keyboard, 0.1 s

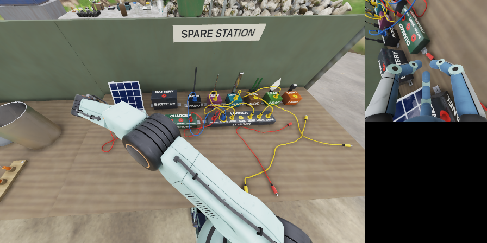R -189 509 370, 67 69 26, -65 72 -25, 20, tips 0 -18 147, 16 9 147, -16 9 147. Base. Head -3 54. Camera 581, 0 81 58, 100 0 0

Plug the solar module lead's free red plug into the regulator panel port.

> f6
